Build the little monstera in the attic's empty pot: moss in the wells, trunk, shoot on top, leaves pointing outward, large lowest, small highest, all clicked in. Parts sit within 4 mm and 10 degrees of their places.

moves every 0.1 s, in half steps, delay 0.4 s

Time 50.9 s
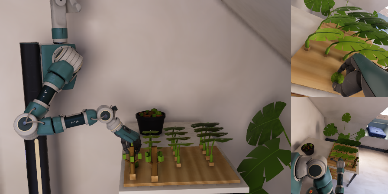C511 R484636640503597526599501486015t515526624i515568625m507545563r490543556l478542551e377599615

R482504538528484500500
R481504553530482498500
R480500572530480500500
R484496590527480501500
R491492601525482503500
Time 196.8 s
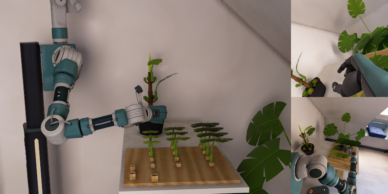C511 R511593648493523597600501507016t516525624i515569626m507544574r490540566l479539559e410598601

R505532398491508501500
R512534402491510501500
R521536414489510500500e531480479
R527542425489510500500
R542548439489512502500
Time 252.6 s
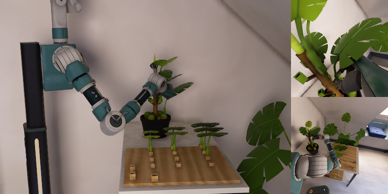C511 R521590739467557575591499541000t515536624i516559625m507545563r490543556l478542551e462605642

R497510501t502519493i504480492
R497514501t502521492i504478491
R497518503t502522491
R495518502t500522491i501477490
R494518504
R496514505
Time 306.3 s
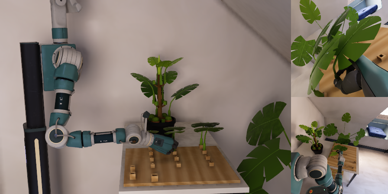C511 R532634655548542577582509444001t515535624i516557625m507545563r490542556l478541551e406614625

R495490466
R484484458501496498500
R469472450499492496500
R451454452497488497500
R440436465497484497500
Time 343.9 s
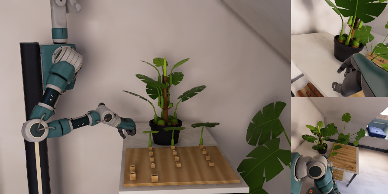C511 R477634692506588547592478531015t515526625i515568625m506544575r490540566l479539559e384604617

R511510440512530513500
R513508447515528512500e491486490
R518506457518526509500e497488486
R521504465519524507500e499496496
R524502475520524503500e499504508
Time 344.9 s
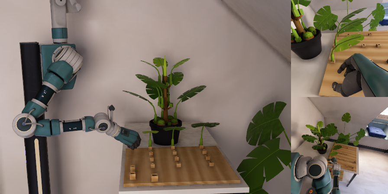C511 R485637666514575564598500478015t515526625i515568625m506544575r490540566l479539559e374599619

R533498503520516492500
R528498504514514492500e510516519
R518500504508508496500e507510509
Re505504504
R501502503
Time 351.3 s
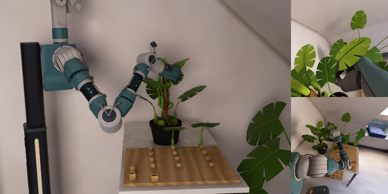C511 R534559697516558580598500480000t516539624i516559625m507545563r490542556l478542551e465593620

hold
R497500501
hold
hold
hold
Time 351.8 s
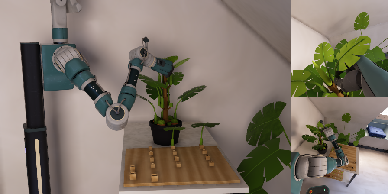C511 R528556706518558579598499479000t516538624i516560625m507545563r490542556l478542551e469593626

hold
R495500502
hold
Rt503516494r500501499
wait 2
R494506500502510501500
R489510500502518501500
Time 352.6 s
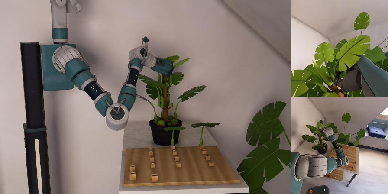C511 R527556706517558580598499479000t515538624i516560625m507545563r490542556l478542551e469593626

R489512502500514500500
R493508502
R497506501
hold
R497502501
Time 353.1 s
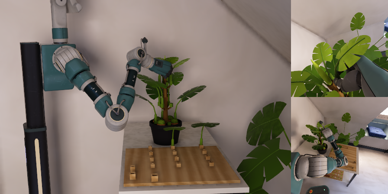C511 R527557706523557579596500472000t516537624i516560625m507545563r490543556l478542551e468594627

hold
hold
R497502501498498499500
R497504501499496497500
R497508501
R496508501
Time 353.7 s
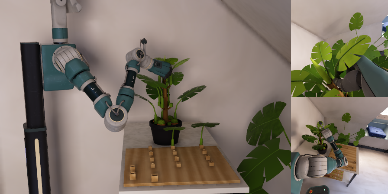C511 R527558706524558578596500471000t516537624i516560625m507545563r490543556l478542551e468595627

R497508501
R497506501
R497506501
hold
hold
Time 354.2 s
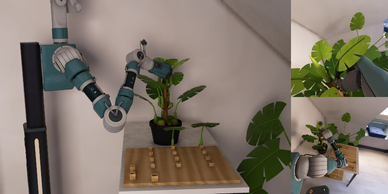C511 R526559706523558578596499472000t516537624i516560625m507545563r490543556l478542551e466596626

hold
R497508501500498500500
R497514501500496500500
R497516501
R497512501
R497508501
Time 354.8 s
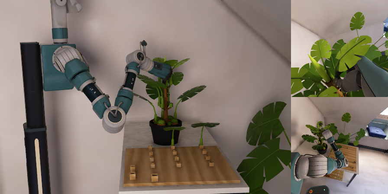C511 R526560706523558578596499472000t516537624i516560625m507545563r490543556l478542551e466596626

R496506501
hold
R497506503
hold
hold
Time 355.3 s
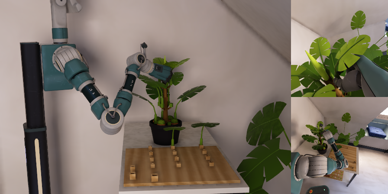C511 R527563706522557579597499474000t517537624i516560625m507545563r490543556l478542551e463597625

R497510503t502519492i503481492
R497514503t502521491i503479491
R497516501i503478491
R497518501
hold
Rt497520492i496476490
R498502506
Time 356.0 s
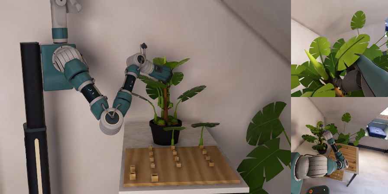C511 R526563706522557579597498474000t518538624i517560625m507545563r490543556l478542551e462598624

R498496506
R499494504t500520492i501477490
R497492503
hold
R497492501t504521491i493478489
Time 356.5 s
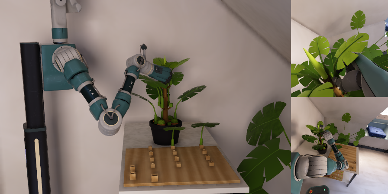C511 R526564705522557579597498474000t519538624i519561626m507545563r490543556l478542551e462598624

Rt503520491i491486493
Ri494484493
Rt503519492i499481492
R497504490
hold
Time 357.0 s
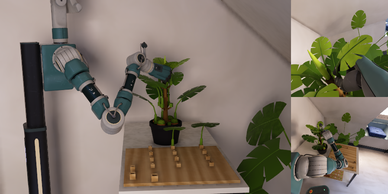C511 R526562707521558579597499475000t514540623i526555625m507545563r490543556l478542551e464597626

hold
R497512490
R497518490490504503500
R497522490
R498524495
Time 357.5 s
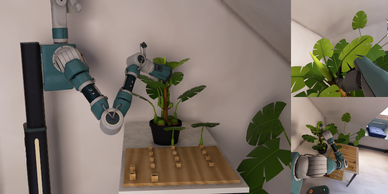C511 R526561707522554581597499475000t513541623i518557625m507545563r490543556l478542551e463598626

hold
R498516495t498517492i502482491
R498506495t500517493
R498498495
R498490495
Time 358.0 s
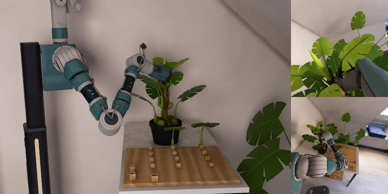C511 R526563706523555580596498473000t517542623i517556625m507545563r490543556l478542551e462599625

R498484495
R496484492
hold
hold
R496486492494500500500
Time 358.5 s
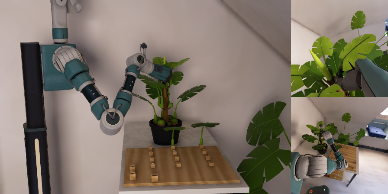C511 R527562707523556580596499473000t516543623i517556624m507545563r490543556l478542551e463598626

R496486492
R496490492498500499500t501509497i501491497
R498498495504500499500t500499500i500499500e496498492
R499502496506500500500i500501500
Rt500499500i500501500
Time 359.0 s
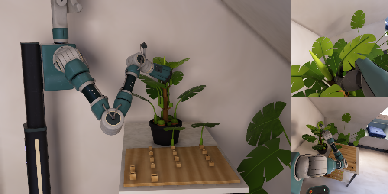C511 R527562707522556580596500473000t516543623i517556624m507545563r490543556l478542551e463598626

R498502493t500499499i500501499
R497500490t499499499i500500499
R498500489t499492500i499505500m500498503r500498504l501498502
R498498489t499490500i499506500m500499503l500499503
R497498490t499490500i499506500m500499507r500498507l501498505
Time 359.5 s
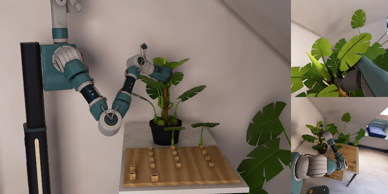C511 R527562707522552582596501474000t516539624i516560625m507545563r490543556l478542551e461599626

R495500492497500501500t499496500i499501500m499501505l500499504
R496500494t500500501i500498501m499500503
Ri500497500m500500502r500500502l500500502
R498500499i500498500m500500502r500500502
Rm500500502r500500502l500500502
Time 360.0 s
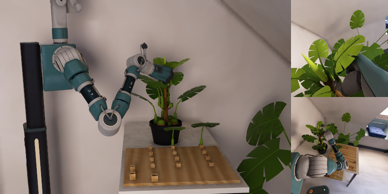C511 R527562704523553582596501473012t515528624i515567625m507544567r490541560l478540554e461599624

Rm500500502r500500502
R496496492m500500502
R494486476m500500502l501499501
R491478461
R491474454
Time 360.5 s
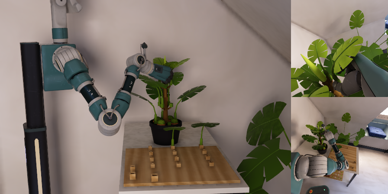C511 R527562703522554581596501473011t515528625i515566626m506544572r490540565l478540559e461598623

R495476449t500497500i500503500
R500480442500498500500
R506494430502496501500
R512514419504494501500
R508536420504494499500
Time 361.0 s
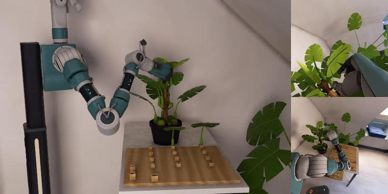C511 R526557695522554581596501473011t515528625i515566626m506543574r490540566l479539560e460596618

R496550430505498498500
R482566444507502498500
R468580452509504499500
R459592460507506498500
R453598466507508498500
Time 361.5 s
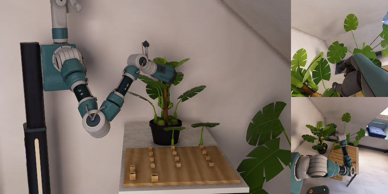C511 R528560675519552584597502477016t515525625i515568626m506544574r490540566l479539560e450595608

R450600473507510498500
R448600479507512498500
R448600485504512499500
R451602488504514499500
R462604493502516501500e406492540
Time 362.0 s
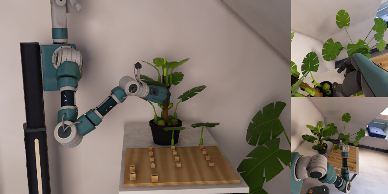C511 R519582664524545586596502472016t515525625i515568626m506544574r490540566l479539560e420607611

R477606498502516501500e432484518
R502600505499514502500e471488498
R529592513497512501500e510510512
R554574522495508502500e545526523
R566556528494506504500e565530521
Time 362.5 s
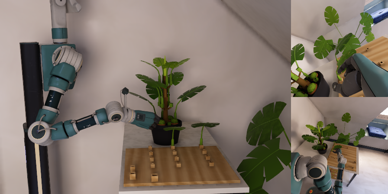C511 R508608660535542584592503460016t515525625i515568626m506544574r490540566l479539560e390609623

R565536526494504504500
R554524522495502502500
R535512515495502502500
R514506507
hold
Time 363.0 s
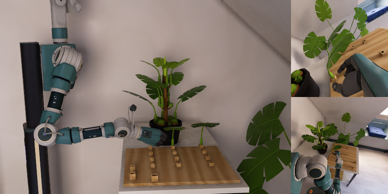C511 R519628664541545580588503453016t515525625i515568626m506544574r490540566l479539560e394611626

hold
hold
R509510512
R517518523e518504502
R521524531502500501500e525504496
R519522530
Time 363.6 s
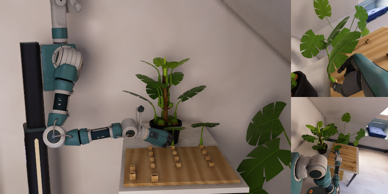C511 R525630666541547578588503452016t515525625i515568626m506544574r490540566l479539560e401615631

R518522528
R514518524
R510510514
hold
hold
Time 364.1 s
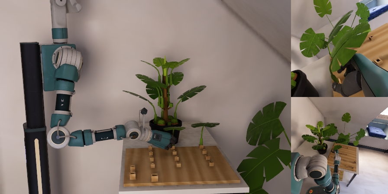C511 R529634671541547578588504452016t515525625i515568626m506544574r490540566l479539560e406616632

Rt500504500i500497500
Rt500507500i500495500
Ri500495500
Rt500505500i500494500
Rt500505500i500494500
Rt500505500i500494500
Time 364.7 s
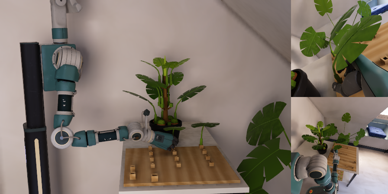C511 R531636675541547578588504452015t515526625i515568626m506544574r490540566l479539560e408617635

Rt500505500i501494500
Rt500505498i501494498
Rt501511496i502488496m500500498r500500497l500501498
Rt502517493i503483493m500500497l501500497
R497500501t502518493m500500497r500500497l501500497
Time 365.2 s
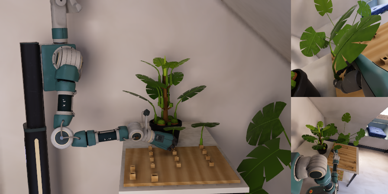C511 R531636674541547578588504452003t515534625i515560626m506544574r490540566l479539560e408617635

R497490501t502518494i503482493m500500497r500500497l501500497
R498480499m500500497r500500497
R500482500m500500497r500500497l500500498
Rm500500497r500500497l500500498
R499500502
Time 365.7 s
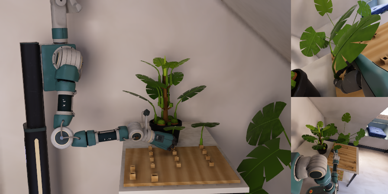C511 R531636675541547578588504452000t515536624i516558626m506544571r490540563l479539557e408617635

Rm500500497r500501497l500501498
R499500502
R499488502m500500497r499501498
R499474502500498500500r499501499l500501499e505496485
R500458506500494500500e512492473
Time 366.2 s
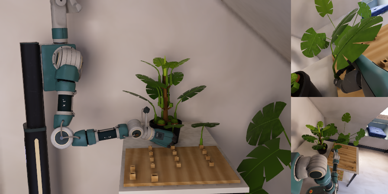C511 R531633674541547578588504452000t515536624i516558626m507544567r491540559l479539553e408617635

R501448509498488499500
R503436516497480497500m500501499r500501499l500501499
R506432524496472499500
R507432528496466499500
R508434531496462499500
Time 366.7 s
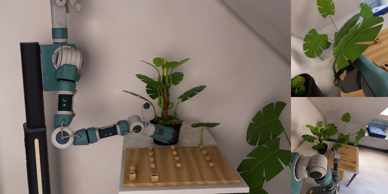C511 R531627675539547579589504454000t515537624i516557626m507544564r490542557l478541552e409617632

R508438531496460499500
R510442531496460499500
R509446533499462497500
R508446535499462497500
R508448537497462497500
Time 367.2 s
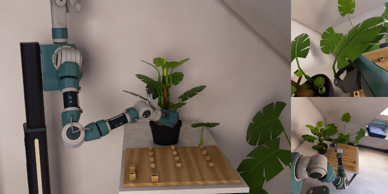C511 R533609682516549586598501480000t515537624i516557626m507545563r490542556l478542551e424610617

R506448541497462497500
R504450546497462497500
R502454552497464497500
R500462558497468497500
R498472559499472497500
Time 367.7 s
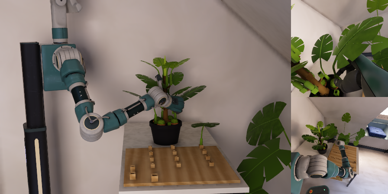C511 R534595690487551585599499515000t515537624i516557625m507545563r490542556l478542551e444599609

R495480554499478497500
R495486543499484497500
R495492526
R497498509500498500500
hold
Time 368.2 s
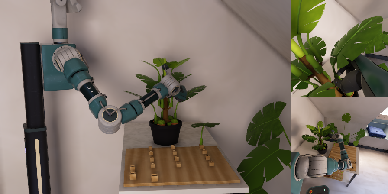C511 R534585704465554577590498543000t515537624i516557625m507545563r490542556l478542551e462594617

hold
R499508502501500504500
R502514501501498509500
R502514501
R500508500
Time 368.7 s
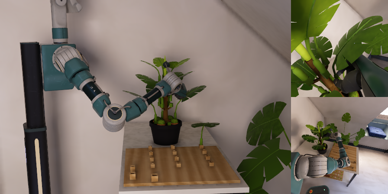C511 R533584708461554574588497548001t515536624i516558626m507545563r490542556l478542551e466593621

R497504501
hold
hold
R497502503499500502500
R499502504
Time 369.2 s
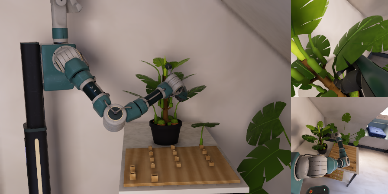C511 R534586708458552574587501549001t515536625i516558626m507545563r490542556l478542551e467593622

R499504504t503518494r500501500
R497506501
R497508501
R498508499
R497506501
hold
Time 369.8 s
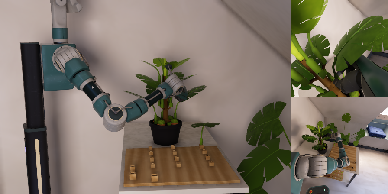C511 R534586709457552574587502549001t515535625i516558626m507545563r490543556l478542551e467593622

hold
R497508501500494500500
R497514501500488500500
R499514502
R497510501
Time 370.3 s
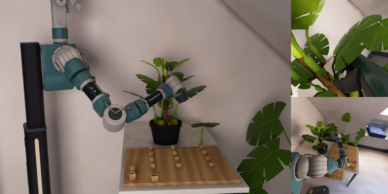C511 R534588709458552574587502549001t515535625i516558626m507545563r490543556l478542551e466594622

R497506503
R497508503
hold
hold
R496510501t502521492i504480492
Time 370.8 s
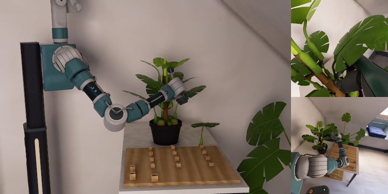C511 R534590708454552572585501553001t516535625i516558626m507545563r490543556l478542551e467594624

R496514501t502523490i504478490
R497518503i503477490
R494516504i500476489
R494516504t500523491i502477490
hold
R495510502
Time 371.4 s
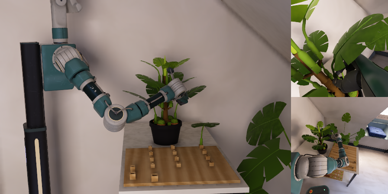C511 R534591708454552572585501553001t518536624i519558626m507545563r490543556l478542551e467594624

R494502504
R494496504
R494492504
R497492503
hold
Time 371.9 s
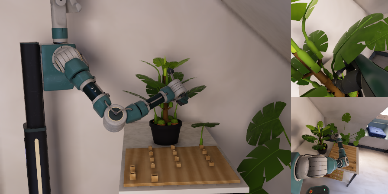C511 R534591708454551572585501553001t518536624i518558626m507545563r490543556l478542551e467594624

hold
R495498502t501512496i501488495
R497500501t501500500i501500500
Rt500499500i500501500
R499500497t500498500i500501500
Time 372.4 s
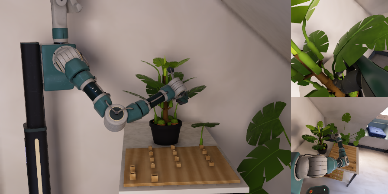C511 R534590708454552572585502553001t516536624i517558626m507545563r490543556l478542551e467594624

R507494486i500502500
R517488470t501498500i500502500
R523484460t500492500i499508500m500499504r500498504l500499503
R525486456m500499506r500499503
R519496454500508500500i498505499m500500506r500498507l501498506
R514510450499520502500m500500506l500499503
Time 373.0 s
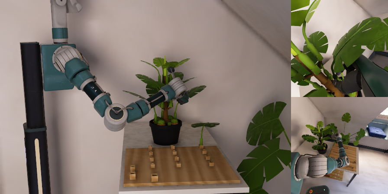C511 R536589707454552572585502553005t516533624i517561626m507545563r490543556l478542551e468593624

R499532455501530503500m500500502r500500504l500500503
R490546462504534501500m500500502r500500502l500500502
R483556470504538501500m499500502r500500502
R482556472503540503500
R481558476504538501500m500500502r500499501l501500501
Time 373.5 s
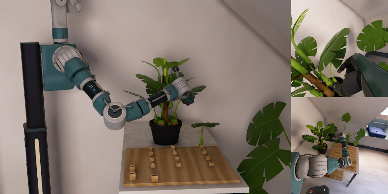C511 R541588694460551576589502545016t515526624i515568625m507544571r490541563l478540556e467590619

R480558478504538501500m500500502
R482560479504538501500r500500501
R487560476504538499500l500499501e425536513
R492562476504538499500
R496562477506540500500
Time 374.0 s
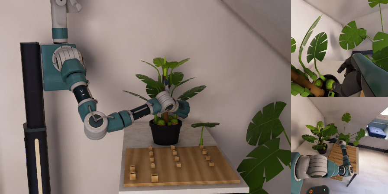C511 R539602687487548587599503513016t515525624i515568625m506544573r490540565l479540559e448598610

R507560475504540499500
R519558471504540501500
R539550469502538501500
R552542468500538500500
R564532470497534501500
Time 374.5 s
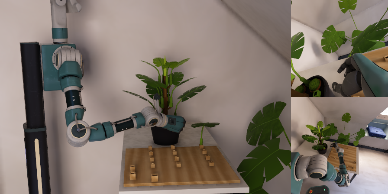C511 R538618680518544588598504478016t515525624i515568625m506544574r490540566l479539560e429607614

R568522472497530503500
R561512478497524503500
R546506485497518501500
R524502492497512501500
hold
